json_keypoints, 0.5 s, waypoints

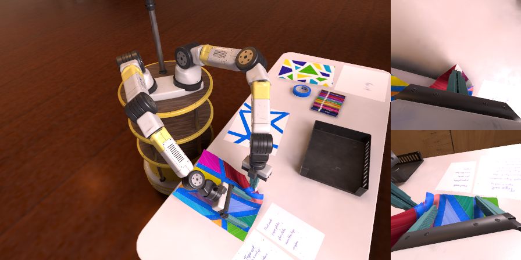R 825 227 18, 37 73 -58, 89 -46 -1, 110. L 726 298 34, 4 -1 -100, 77 64 3, 1. Camera 1220 3 929, -71 9 -70, 19 98 -7
{"right": {"points": [780.2, 139.5, 87.5, 767.3, 256.4, 18.4, 882.5, 196.7, 17.7]}, "left": {"points": [720.9, 298.7, 153.8, 734.1, 304.5, 34.2, 717.7, 291.0, 33.6]}}

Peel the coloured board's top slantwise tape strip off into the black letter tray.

{"right": {"points": [778.0, 141.8, 78.8, 766.6, 257.9, 7.9, 880.9, 196.1, 7.5]}, "left": {"points": [726.6, 313.2, 148.8, 738.2, 318.8, 29.0, 722.7, 305.9, 28.6]}}
